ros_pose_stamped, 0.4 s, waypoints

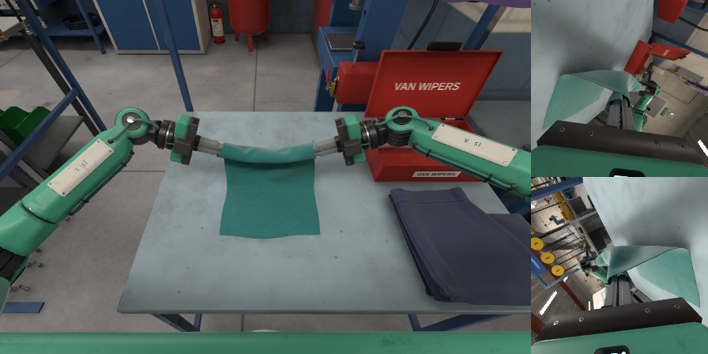R 580 -118 137, -1 93 -37, -27 -36 -89, 2. L 585 106 137, 0 -93 -36, 27 -34 90, 2. Base. Head 0 50. Camera 132 0 575, 64 0 -77, 0 -100 0
right_pose: {position: {x: 0.5800, y: -0.1176, z: 0.1367}, orientation: {x: -0.819, y: 0.112, z: 0.081, w: 0.557}}
right_gripper: {position: 0.0019}
left_pose: {position: {x: 0.5853, y: 0.1064, z: 0.1373}, orientation: {x: 0.815, y: 0.115, z: -0.077, w: 0.562}}
left_gripper: {position: 0.0019}
base: {forward: 0.0000, left: 0.0000, turn_left: 0.000}
head: {pan: -0.001, tilt: 0.874}

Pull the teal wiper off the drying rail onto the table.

right_pose: {position: {x: 0.6486, y: -0.1166, z: 0.0705}, orientation: {x: -0.853, y: 0.113, z: 0.071, w: 0.505}}
right_gripper: {position: 0.0000}
left_pose: {position: {x: 0.6540, y: 0.1057, z: 0.0702}, orientation: {x: 0.850, y: 0.119, z: -0.065, w: 0.509}}
left_gripper: {position: 0.0005}
base: {forward: 0.0000, left: -0.0001, turn_left: 0.000}
head: {pan: -0.001, tilt: 0.873}
